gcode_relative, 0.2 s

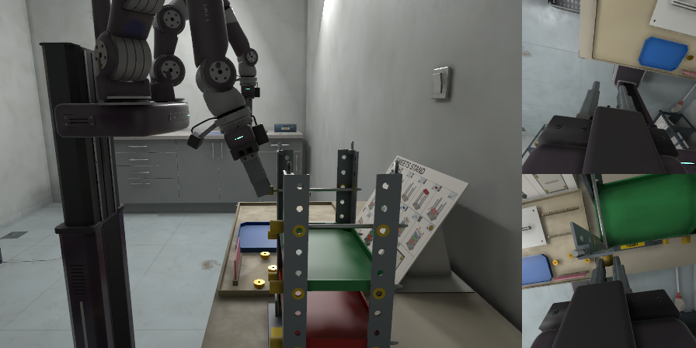R 385 -391 284, 37 -1 -93, 0 -100 1, 16. L 330 330 387, 0 0 -100, 1 -100 0, 34. Base. Camera 386 -1042 444, -1 98 -20, 100 0 -1

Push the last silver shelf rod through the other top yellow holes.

T1 G91 G1 X7.4 Y-0.6 Z-0.3 A0.0 B0.0 C0.0 S0.4
